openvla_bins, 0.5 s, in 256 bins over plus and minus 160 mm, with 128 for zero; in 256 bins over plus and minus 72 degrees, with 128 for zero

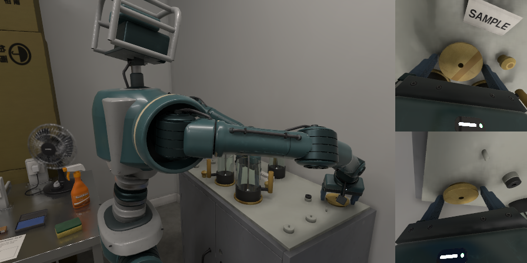R 519 250 863, 21 70 68, -93 -6 35, 86. L 225 213 1048, 3 97 24, 53 19 -83, 106. Base. Camera 487, -2 -97 -23

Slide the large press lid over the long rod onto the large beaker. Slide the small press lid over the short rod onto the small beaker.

128 128 128 128 128 128 146 128 128 128 128 128 128 193 128 128 128
